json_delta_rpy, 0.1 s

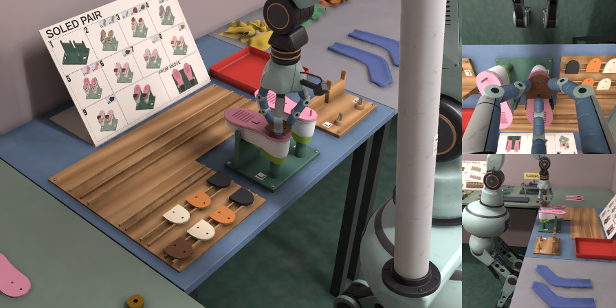R 291 19 154, 0 0 -100, 50 87 0, 33, tips 0 -23 146, 22 12 146, -21 12 147. Base. Camera -301 861 849, 52 -60 -61, -75 -66 1

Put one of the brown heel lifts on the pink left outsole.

{"arm": {"position": {"x": -0.1, "y": 0.0, "z": -6.1}, "grip": 0.12}}
